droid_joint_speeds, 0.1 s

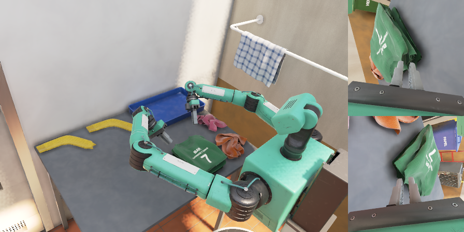R joints 82 23 -82 57 -52 110 -18, 629 -119 110, -66 38 -64, -56 32 76, 12. L joints 92 24 -106 64 -35 96 -22, 610 99 93, -65 -41 -64, 54 34 -77, 12. Torso joints 537. Base. Camera -153 866 1100, 55 -57 -61, -67 -74 9

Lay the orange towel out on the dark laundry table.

[0.00, 0.00, 0.00, 0.00, 0.00, 0.00, 0.00, 0.89, 0.08, 0.05, 0.03, -0.15, 0.01, 0.22, -0.05, 0.89, 0.000, 0.000, 0.000, 0.00]
